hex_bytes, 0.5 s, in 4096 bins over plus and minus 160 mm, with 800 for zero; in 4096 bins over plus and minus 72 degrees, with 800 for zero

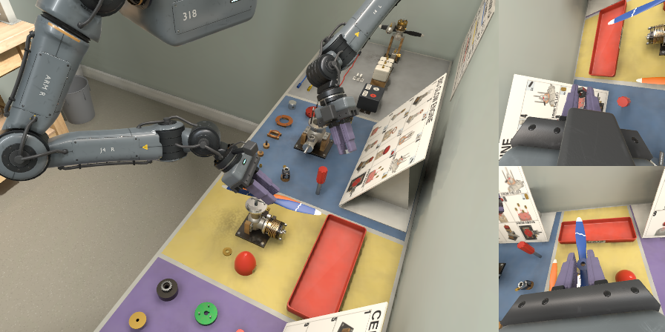R 66 676 580, 74 62 -24, -31 0 -95, 22. L 263 631 700, 30 65 -70, -67 67 33, 16. Base. Camera 838, 1 71 71, 100 -2 0

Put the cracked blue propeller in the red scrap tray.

A5F931AF89CA7F968BFFF800800800800800800FFD800800800
